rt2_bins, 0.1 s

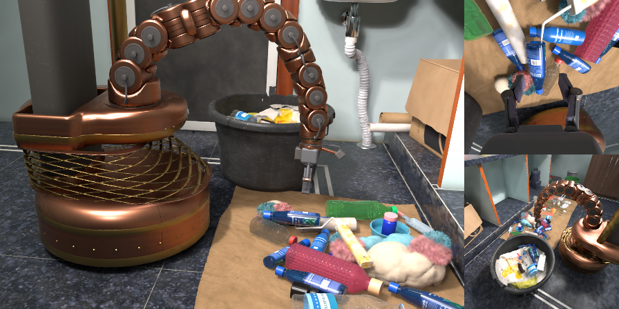R 597 14 184, -2 -13 -99, -14 -98 14, 63. Camera 498 -1346 808, -10 93 -36, 99 11 2

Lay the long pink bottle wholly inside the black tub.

0 128 128 114 128 128 129 89
